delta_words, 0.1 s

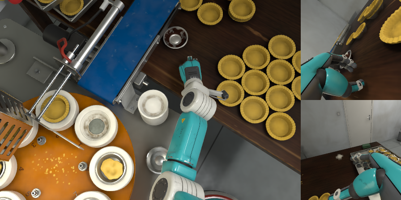R 422 423 116, -29 50 82, 95 3 32, 63, tips 10 -8 81, 14 69 82, 3 70 83, -8 70 80, -19 69 68. L 65 743 298, -3 94 34, 8 35 -93, 22, tips 10 -15 82, 16 -46 83, 4 -47 82, -7 -26 43, -14 -26 39. Camera 764, -6 96 28, 100 6 0

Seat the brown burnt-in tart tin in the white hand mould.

R right 0 tipaway 0 L left 6 up 22 away 15 tipaway 1 ccw 3 open 1t500500500i500500500m500500500r500500501l500500500
